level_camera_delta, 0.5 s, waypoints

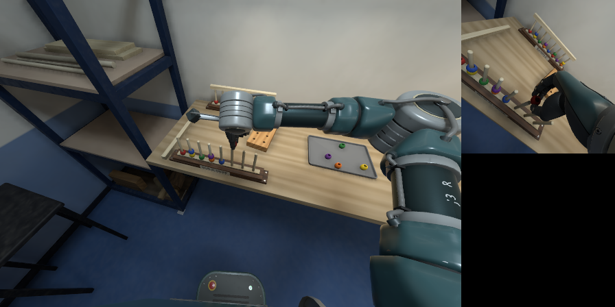R 9 381 376, 1 100 1, 11 -1 99, 14, tips 15 31 124, 24 60 125, 6 60 125, -11 42 56, -22 42 51. Base. Camera 1420, 0 76 65, 100 0 0

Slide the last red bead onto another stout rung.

R496533498501500499486t502508498i500496499m500498498r500500500l500500500 B500500500
